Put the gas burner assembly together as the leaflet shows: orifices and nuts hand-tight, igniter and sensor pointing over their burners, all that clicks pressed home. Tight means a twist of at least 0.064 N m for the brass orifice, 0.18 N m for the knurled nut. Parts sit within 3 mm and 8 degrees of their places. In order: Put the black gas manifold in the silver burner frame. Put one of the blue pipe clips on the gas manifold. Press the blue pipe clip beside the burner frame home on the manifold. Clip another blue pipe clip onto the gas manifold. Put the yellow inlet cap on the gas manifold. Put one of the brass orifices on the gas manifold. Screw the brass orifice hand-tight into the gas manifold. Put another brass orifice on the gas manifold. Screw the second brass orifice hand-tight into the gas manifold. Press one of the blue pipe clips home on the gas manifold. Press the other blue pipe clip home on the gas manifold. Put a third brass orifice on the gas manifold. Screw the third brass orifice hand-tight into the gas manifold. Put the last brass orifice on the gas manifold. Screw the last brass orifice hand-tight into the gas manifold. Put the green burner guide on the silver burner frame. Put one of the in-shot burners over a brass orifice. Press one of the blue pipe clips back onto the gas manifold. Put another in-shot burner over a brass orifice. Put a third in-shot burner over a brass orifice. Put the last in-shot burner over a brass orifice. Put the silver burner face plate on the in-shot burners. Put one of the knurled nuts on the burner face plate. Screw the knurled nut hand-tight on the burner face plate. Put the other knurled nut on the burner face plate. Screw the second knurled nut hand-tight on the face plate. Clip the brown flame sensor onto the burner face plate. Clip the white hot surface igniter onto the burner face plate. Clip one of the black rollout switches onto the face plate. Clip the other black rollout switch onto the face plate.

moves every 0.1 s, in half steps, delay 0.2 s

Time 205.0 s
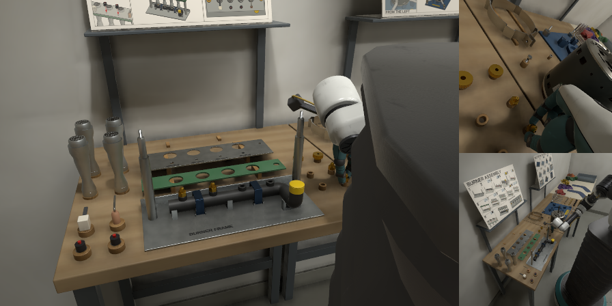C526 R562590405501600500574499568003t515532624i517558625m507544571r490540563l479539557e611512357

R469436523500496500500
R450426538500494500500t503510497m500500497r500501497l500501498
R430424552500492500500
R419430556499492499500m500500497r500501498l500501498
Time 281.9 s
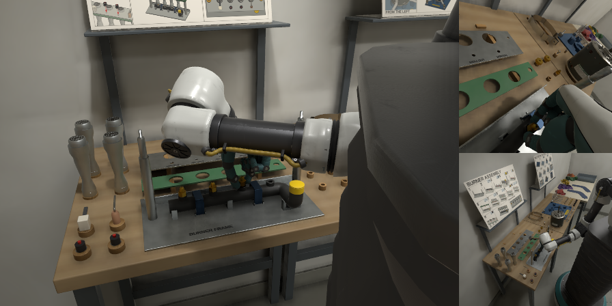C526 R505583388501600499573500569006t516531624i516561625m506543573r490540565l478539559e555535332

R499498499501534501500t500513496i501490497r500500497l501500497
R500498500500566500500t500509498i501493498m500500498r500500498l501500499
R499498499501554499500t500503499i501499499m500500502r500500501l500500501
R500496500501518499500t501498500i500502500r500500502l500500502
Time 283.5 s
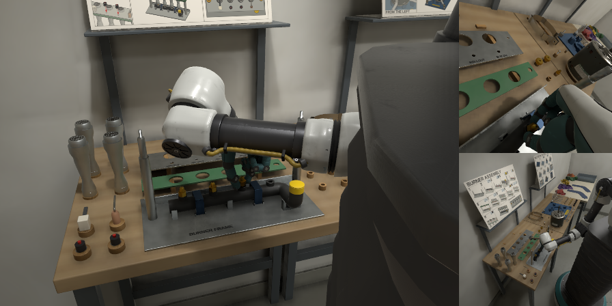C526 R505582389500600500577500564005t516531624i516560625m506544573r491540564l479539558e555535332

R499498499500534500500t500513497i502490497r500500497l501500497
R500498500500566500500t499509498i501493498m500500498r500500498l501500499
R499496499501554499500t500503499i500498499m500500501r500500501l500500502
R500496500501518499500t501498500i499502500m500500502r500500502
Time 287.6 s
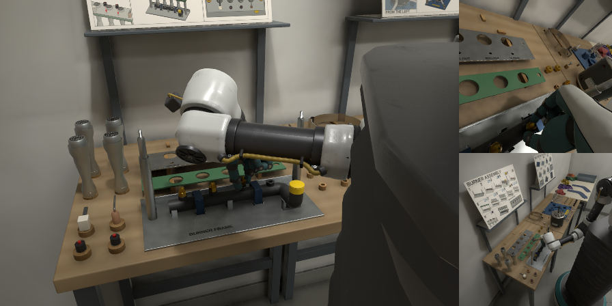C526 R505583388500600500566500575005t516532625i516560625m507544574r490540566l479539559e559535330

R500496500500466500500t501497500i499505501m499500501
R501496499500434500500t501501500i500502500
R503496497500446500500t501506499i500496499m500500499r500500499l500500499
R500498497500482500500t501511498i501491498m500500497r500500497l501500497
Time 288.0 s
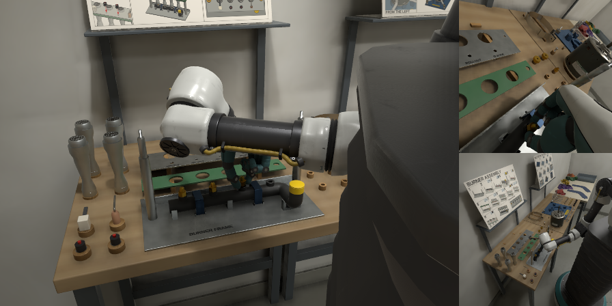C526 R505583388500600500577500564005t515532624i516561625m506544573r490540565l479539559e555535332

R499498499501534499500t500511497i501492498
R500498500501566499500t500508498i501494498
R500498500501554499500t500502499i500499499m500500501r500500501l500500501
R500496500500518500500t501498500i499502500m500500502r500500502
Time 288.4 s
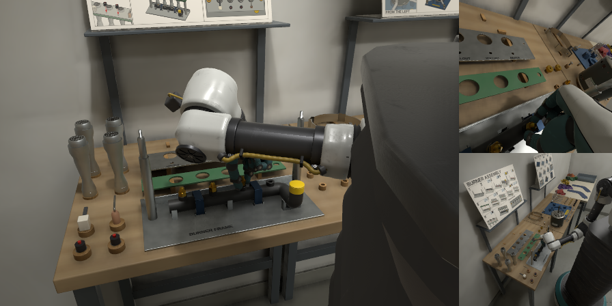C526 R505582388500600500566500575003t516533624i516558625m506544571r490540563l479539557e558535330

R501496499500466500500i500502500
R501496499500434500500t501501500i500502501m500499502r500500502l500500502
R501498496500446500500t500507499i500498500m500499500r500501500l500500501
R500498497500482500500t501511497i501493498m500500497r500500497l500500498
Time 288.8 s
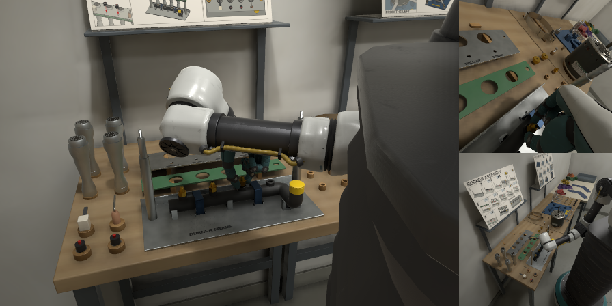C526 R505582389500600500577500564005t515531624i516560624m506544573r490540565l479539558e555535332

R499498499500532500500t500511497i501492497m500500497r500500497l501500497
R500498500500566500500t500508498i501494498l501500499
R500496500500556500500t500502500i500499500m500499501r500500501l500500501
R500496500500518500500t501498500i500502500m500500502r500500502
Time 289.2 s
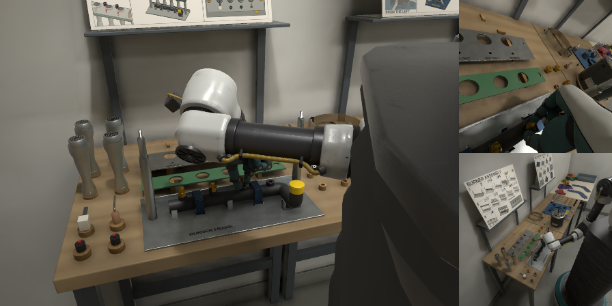C526 R505583388500600500566500575003t516533624i516558624m506544571r490540563l479539557e559535330

R500496497500466500500t502498500i500503500m500500502l500500502
R500498497500434500500t500503500i499502501m500500502r500500502
R501498496500444500500t500508499i500497500m500500499r500501500
R501498499500482500500t500512497i501492498m500500497r500500497l501500497
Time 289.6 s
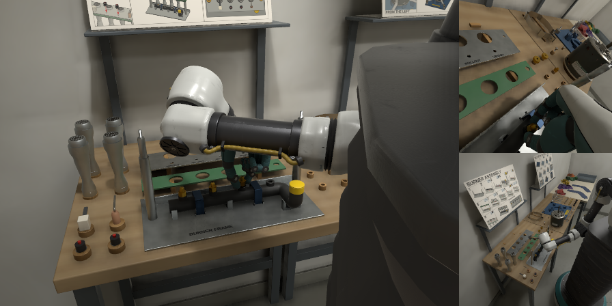C526 R505582389500600500577500564005t516531624i516560624m506544573r490540564l479539558e555535332

R501498499500534500500t500512496i501491497l501500497
R500498500501566499500t500509497i501494498r500500498l501500499
R500496500501556499500t500503500i500499500m500500501r500500501l500500501
R500496500501520499500t501498500i500502500m500500502r500500502
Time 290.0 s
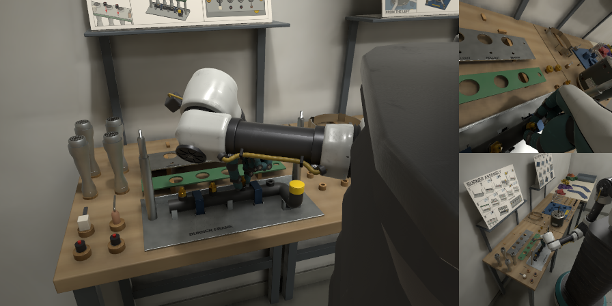C526 R505583388500600499566501575002t516534624i516558624m506544571r490540563l479539557e559535330

R501496499500468500500t502497500i500504500l500500502
R500496497500434500500t501504499i500501500m500500502r500500503l500500502
R501496496500444500500t500509498i500496499m500500501r500500501l500500501
R500498497501482501500t500513497i501491498m500500497r500500497l500500498
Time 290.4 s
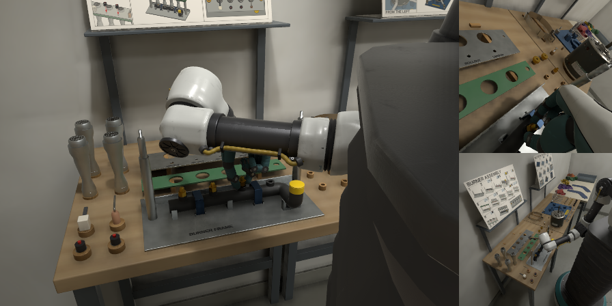C526 R505583389501600500577500564006t516531625i516560624m506544573r490540564l479539558e555535332

R500498500501534501500t499513497i501491498r500500497l501500497
R500498500500566500500t499510497i501493498m500500498l501500499
R500498500499556499500t500503499i500499499m500500502r500500502l500500501
R501496499499520499500t502498500i500502500
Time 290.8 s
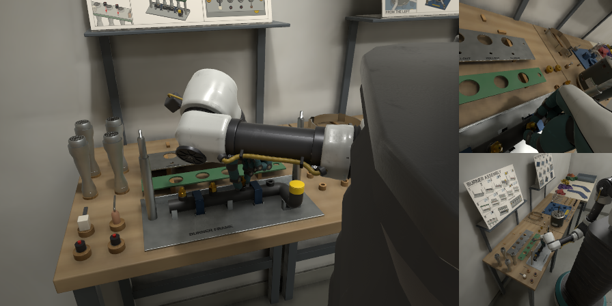C526 R505583388500600500562500579002t517534624i516559624m506544571r491540563l479539558e559535330

R501496499500466500500i500503500m500500502l500500502
R500496497500434500500t500503499i499503501m500500502r499500502
R501498496500444500500t499508498i500497500m500499500r499501500
R500498497501482501500t499512497i501492498m500500497r500500497l500500497
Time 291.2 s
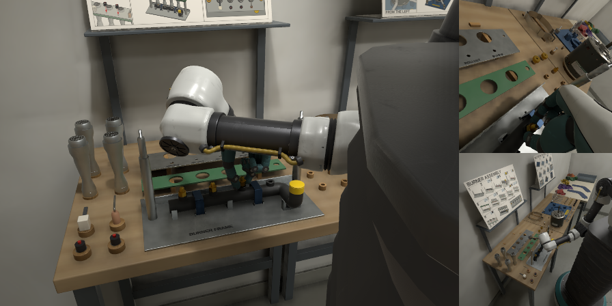C526 R505582389500600499577500564005t516531625i516560624m506544573r491540565l479539558e555535332

R500498500501534501500t499513496i501491497m500500497r500500497l501500497
R500498500501566499500t500509497i501494498m500500498l501500499
R500496500501554499500t500503500i500499500m500499501r500500501l500500502
R500496500501518499500t502498500i500502500m500500502r500500502
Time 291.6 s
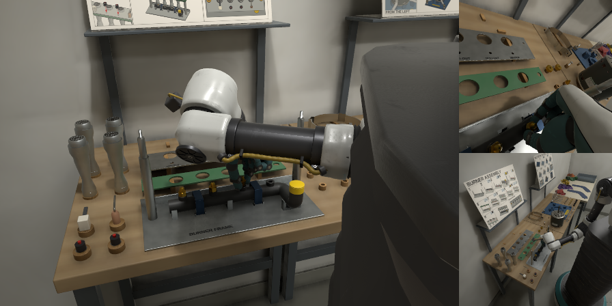C526 R505583388500600500566501575002t517534624i516559624m507544571r490540563l479539557e559535330

R501496499500468500500t502497500i500503500m500500502
R501496499500436500500t500503499i500501500m500500502r500500502l500500501
R501496496500446500500t499509498i500496499m499500500r500501500
R500498497500480500500t500513497i501491498m500500497r500500497l501500497
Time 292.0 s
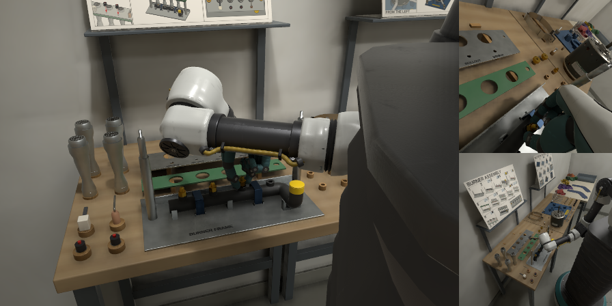C526 R505583389500600500577500564005t516531624i516560624m507543573r490540564l479539559e555535332

R499498499500532500500t499513497i501491498r500500497l501501497
R500498500500566500500t499509497i501494498l501500499
R500498500500556500500t500503499i500499499m500500501r500500501l500500502
R501498499500518500500t502498500i500502500m500500502r500500502
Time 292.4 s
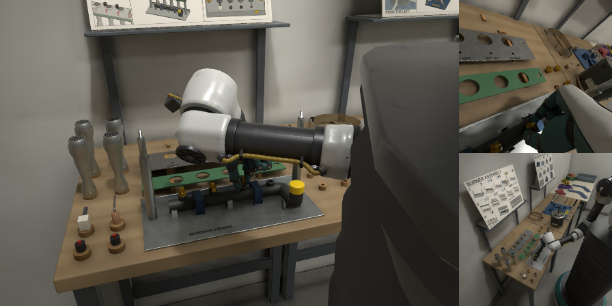C526 R505582388500600500566500575002t517534624i516558624m507543571r490540563l479539557e559535330

R501496499500466500500
R500496497500434500500t500503500i500503501m500500503r500500502l500500501
R500496497500444500500t499508498i500498499m499500500r500501500
R500498497500482500500t499509498i500495499m500500497r500500497l501500497
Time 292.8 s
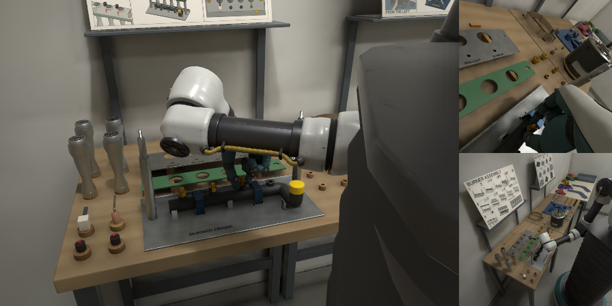C526 R505583388500600500577500564005t517531625i516560624m507543572r490540564l479539558e555535332

R500498500500534500500t499509497i501494498r500500497l501500497
R500498500501566499500t499507498i501496499l501500499
R500496500501556499500t500502500i500499500m500500501r500500501l500500501
R500496500501518499500t501499500i499502500m500500502r500500502l500500502
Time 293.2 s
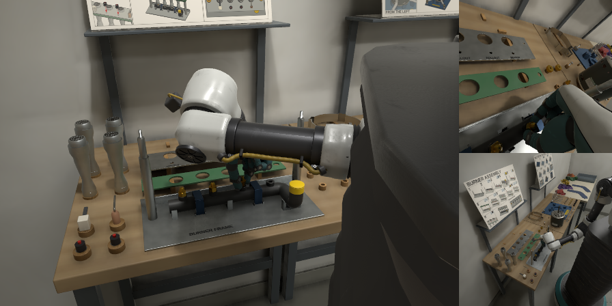C526 R505583388500600499566501575002t517533624i516559624m507543571r490540562l479539557e559535330

R501496499500466500500t502499500i499502500
R500496497500434500500t500504499i500502501m500500503r500500503l500500502
R501496496500446500500t499509498i500497500m499500500r500500501l500501500
R500498497500482500500t499510498i501494499m500500497r500500497l500500497
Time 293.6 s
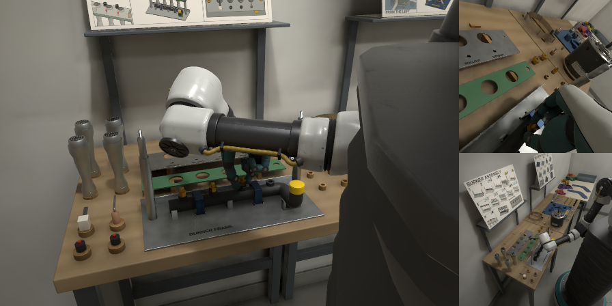C526 R505583389501600500577500564005t516531625i516560624m507543572r490540564l479539558e555535332

R500498500500532500500t499510497i501494498r500500497l501500497
R500498500500566500500t499507498l501500499
R500498500500556500500t500502500i500499500m500500501r500500502l500500501
R501496499501526499500t501499500i499502500m500500502
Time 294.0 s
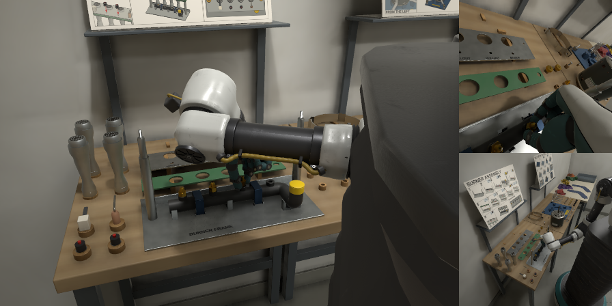C526 R505583388500600499566500575002t517534625i516559625m507543570r491540562l479539556e558535330

Rt502497500i499504500l500500501
Rr500500501l500500501
Ri500501501
hold
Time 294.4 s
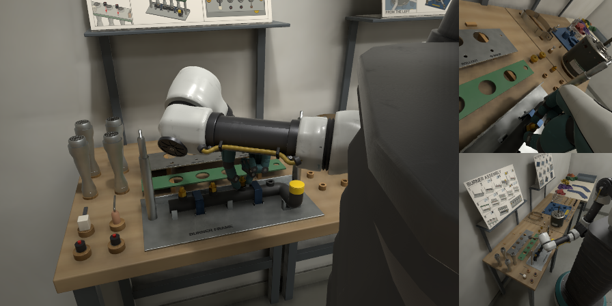C526 R505582388501600500582499557005t516531625i516560625m507543572r491540564l479539557e553534333

Ri500499500
R499498499500480500500
R499498499499444501500
R500498497500436500500t498503499i500499500m499500502r499500501l500500501
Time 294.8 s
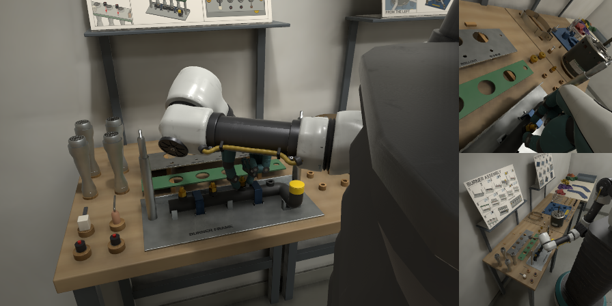C526 R505582388501600500582499557007t517530625i516562625m507544572r491540565l479539558e553534333

Rt499508498i501495499m499500500r499501500l501500500
R500496497501510501500t499502499i500501500m500500502r500500501l500500501
R500498500500554500500t500505499i500497499m501500500r500500499
R499498501500564500500t500502500i500499500m500501500r500500499
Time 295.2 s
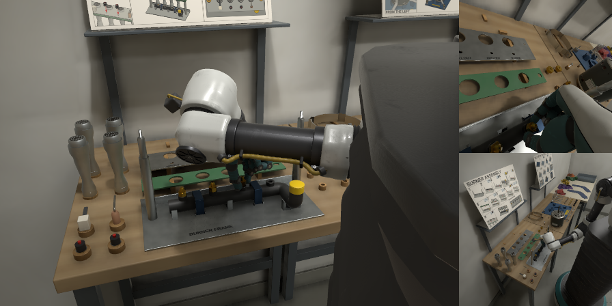C526 R505582388501600500560500580004t516532624i516560625m506543573r490540565l479539559e560535329

R499496501t500500501i500499500m499500499r499500500l500500499
R500496500500492500500t501498500i500502500
R501496499500446500500r500500501
R501496496500436500500t500504499i499500500m500500501l501500501
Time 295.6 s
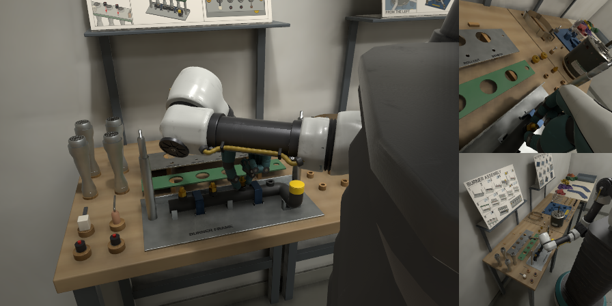C526 R505583388500600500582500558004t515532624i516560625m506544573r490540565l478539559e554534333

R501496496t500509498i501495499m501500500r501500499l501500500
R500498497500508500500t500513497i501491498m501500497r500500497l501500497
R500500500500554500500t500512496i501491497l501500497
R500498500501564499500t500506499i501496499m500500499r500500499l501500500
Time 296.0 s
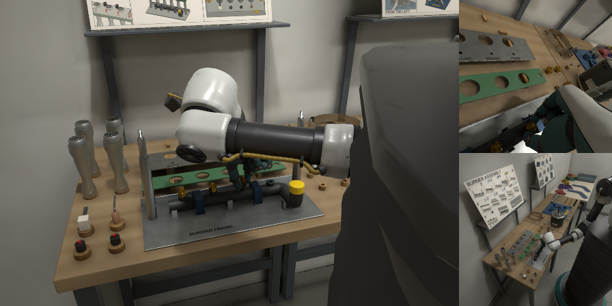C526 R505582388500600499560500580004t516533624i516559625m506544573r490540565l479539559e560535329

R500498500501540499500t501499500i500501500m499500502r500500502l500500502
R501496499500492500500t502498500i500503500
R501498499500446500500m500500502
R501496496500436500500t500505499i500499500r500500501l500500501
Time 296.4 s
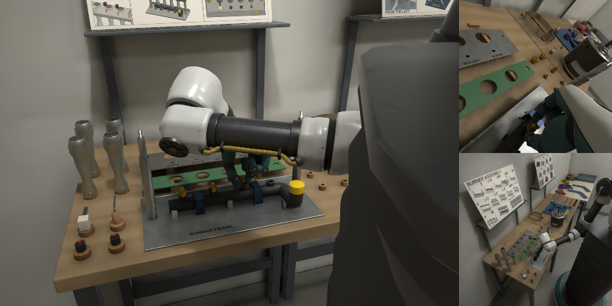C526 R505583388500600500582500558003t514533624i516559625m506544571r490540564l479539557e553534333

R500498497500460500500t499510498i500494499m500500499r500501499l500500499
R500498497500508500500t500513497i501490498m500500497r500500497l501500497
R500498500500554500500i501491497m500500497r500500497
R499498499500564500500t500506499i501496499m500500499r500500499l501500500
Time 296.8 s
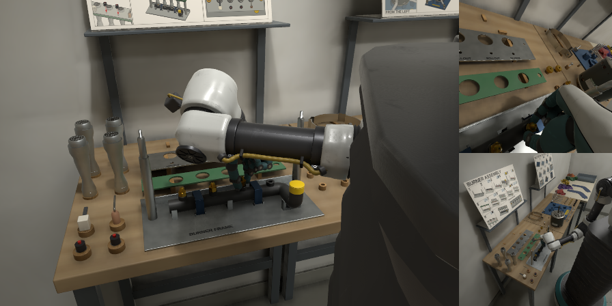C526 R505583388500600500560500580004t516533624i516559625m506544573r490540565l478539558e560535329

R500496500t500499500i500501500m500500502r500500502l500500502
R501496499500492500500t502498500i500503500
R501496499500446500500
R500498497500436500500t500506499i500498500m500500502r500500501l500500502
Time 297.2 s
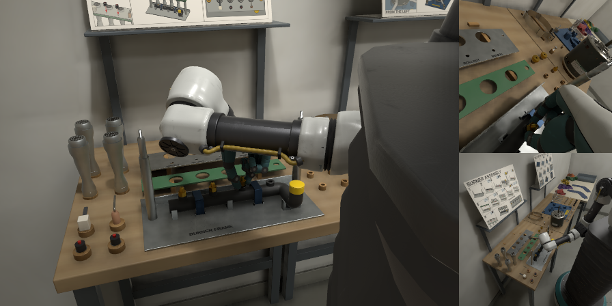C526 R505583388500600500582500558003t515533624i516559625m506544571r490540563l479539557e554534333

R500498497501460499500t500511498i501493499m500500499r500501499l500500499
R500498497501508499500t500514496i501490497m500500497r500500497l500500497
R500498497500554500500r500500497l501500497
R500498500500564500500t499506499i500496499m500499500r500500499l501500500
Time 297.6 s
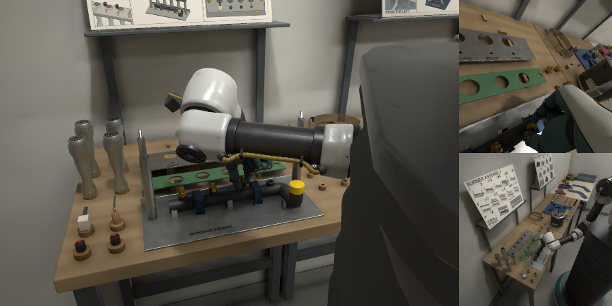C526 R505583388500600499560500580003t517533625i516559625m506544573r490540565l479539558e560535330

R500496500t500499500i500501500m500500502r500500502l500500502
R501496499500492500500t502497500i500503500
R500496497500444500500t502497500i500503500
R500496497500436500500t500507499i500498500m500500501r500500502l500500502
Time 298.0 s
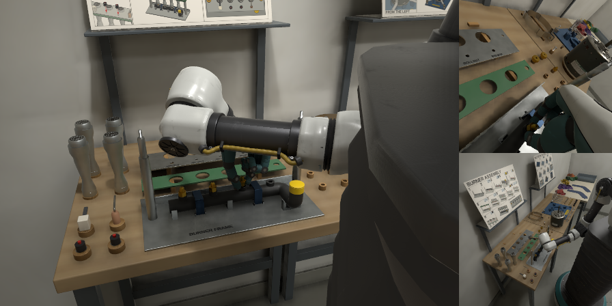C526 R505583388500600500582500558003t514533625i516558625m506543572r490540563l479539557e553534333

R500496497500460500500t500512498i501493499m500500499r500501500l501500500
R500498497501508501500t500515496i502489497m500500497r500500497l501501497
R500500500501554501500l501500497
R500498500501566499500t499506498i500496498m500500499r500500499l500499500
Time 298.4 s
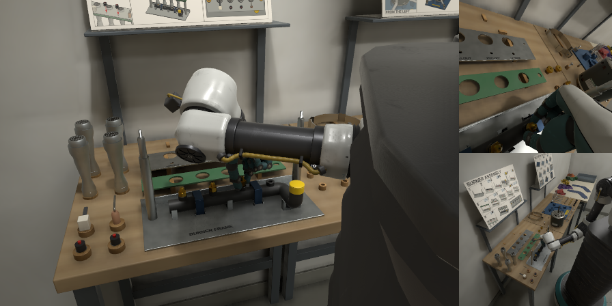C526 R505582388501600499560500580003t516533625i516559625m506544573r490540565l479539559e560535330

Rt500499500i499501500m500500502r500500502l500500502
R501496499500492500500t502497500i499503500l500500502
R501498499499444501500t503497500i500504500r500500502
R501498496500436500500t501506499i500498500m500500502r500500502l500500502
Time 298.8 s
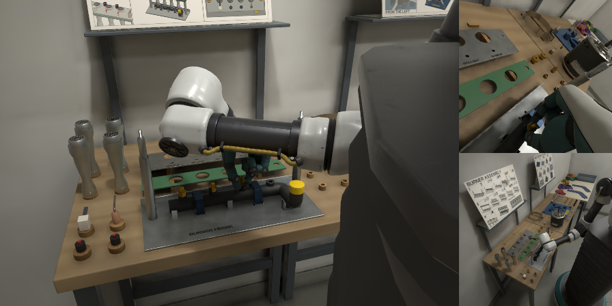C526 R505583388501600500582500557003t514533625i516559625m507544571r490540563l479539557e553534333

R500496497501460499500t500512498i501493499m500499499r500500499l500500499
R499496499500508500500t500515496i501489497m500500497r500500497l500500497
R500498500500554500500m500500497l501500497
R500498500500566500500t500506498i501496499m500500499r499500500l501500500
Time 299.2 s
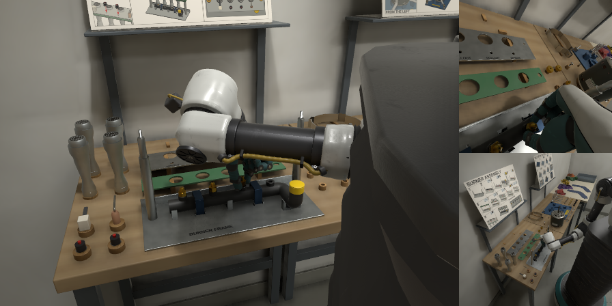C526 R505583388501600500560500580003t517533625i516559625m507544573r490540565l479539559e560535329

R500496500t501499500i500501500m500500502r500500502l500500502
R501496499500492500500t502497500i500503500
R501496499500444500500t502497500i499504500m500500502
R501496496500436500500t500506499i500498500m500500502r500500502l500500501
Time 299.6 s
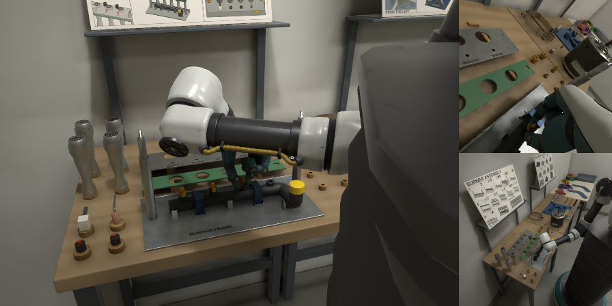C526 R505583388500600499581500559003t515533625i516558625m507544570r490540563l479539557e554534333

R500496497501460501500t499511497i501493498m500500499r499500499l501500500
R499498499501508501500t500515496i502489497m500500497r500500497l501500497
R500500500501554499500r500500497
R500498500501566499500t500506499i501496499m500499500r500500499l500500499
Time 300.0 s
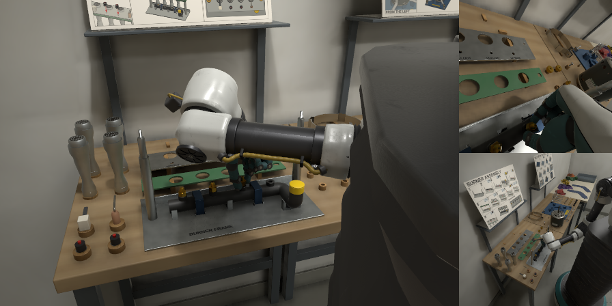C526 R505582388500600499561500579005t517532625i516560625m507544573r490540565l479539558e560535329

R500496500501544499500t501499500i500501500m500500502r500500502l500500502
Rt502497500i499503500
Rt502495500i499505500r500500502
Rl500500501
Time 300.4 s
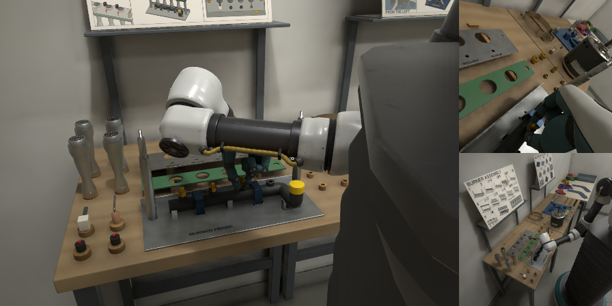C526 R505583388500600500582500557003t514533625i517558625m507543572r490540563l479539557e553534333

hold
Rt500499500i500502501m500500501r500500501l500500501
Rt499499500i499502501
Ri499502501l500500501
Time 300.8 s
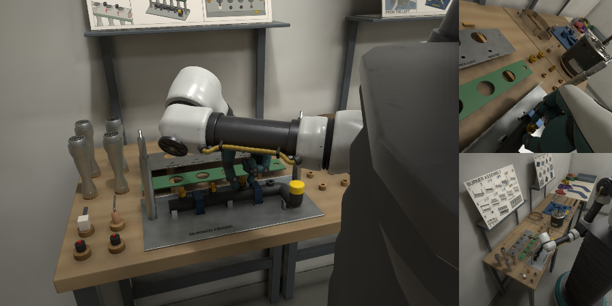C526 R505582388501600500583499556011t516528625i516564625m507544573r490540565l479539559e553534333

Rm499500501
Ri500501500
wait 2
R500498497500496500500t500502500i500498500
R500498497500492500500t500506499i501494499m500499499l500500499
Rt499505500i500495500m500499500l501500500
Rt499505500i500495500
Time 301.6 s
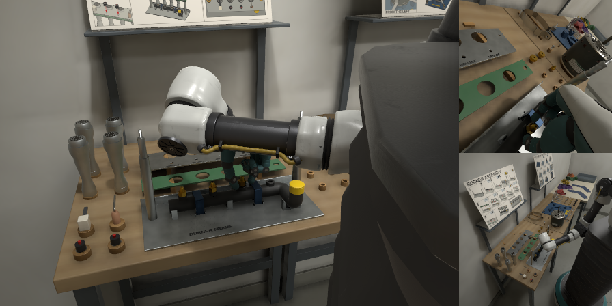C526 R505583388500600500582500557012t516527625i515566626m506544574r490540566l478539559e553534333

Rt500499500i499500500m500500501l500500501
Rt500503499i500497499m500500499l500500499
Rt501508497i501493497m500500497r500500498l500500498
Rt501510497i502491497r500500497l501500497
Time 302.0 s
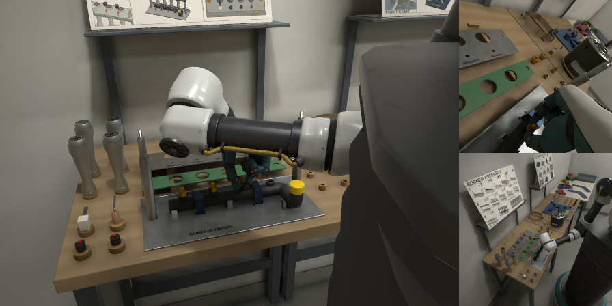C526 R505583388500600500581500559005t515531624i516560625m506543574r490540566l479539559e554535333

Rm500500497
R499496499500504500500t501510497m500500497r500500497l501500497
R499498499500528500500m500500497r500500497
R500498500500534500500i501492497m500500497l500500498
R500498500500524500500m500500497r500500497l500500498
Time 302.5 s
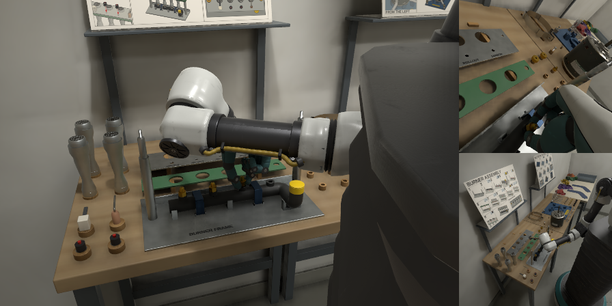C526 R505583388500600500581500558002t515533624i517558624m506543570r491540562l479539556e554534333

hold
Rm500500497r499501498l500501498
hold
hold
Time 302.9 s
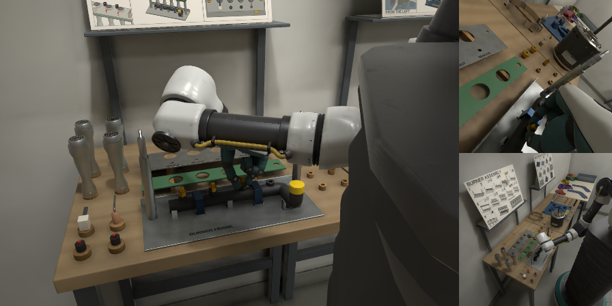C526 R505583388500600500589500545002t514533624i517557624m506544567r491540559l479539554e551534335

Rt501505499i500496499
Rt500501500i500500501m500500501r501499500l500499501
Rt500498500i500502500
Rt500496500i500504500
hold
Ri500502500
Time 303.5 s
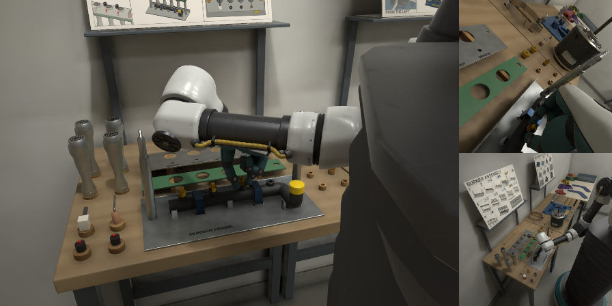C526 R505583388500600500589500545004t514532624i517559625m506543565r491540558l479539553e551534335

Rt501499500i499503500m500501503r500500502l500500503
Ri499503500m500500504r499501505
R499494499500494500500i499503501r499500504l501499503
R497490500501482501500t500499501i499502501m500500502l501499502
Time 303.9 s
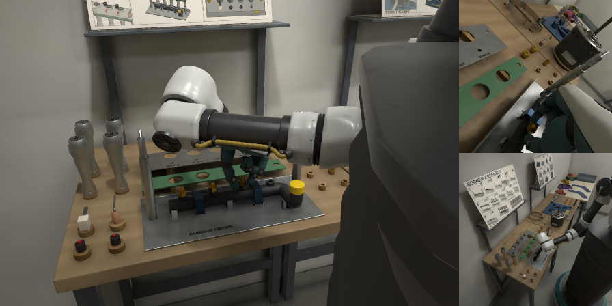C526 R505583388500600500589500545010t514529624i516563625m506544567r491539559l478539555e551534335

R497490500501456501500m500500502r500500502l500500502
R499494499500420500500m500500502r500500502l500500502
R500496497500394500500t501500500m500500502r500500502
R501496499500384500500m500500502r500500502l500500501
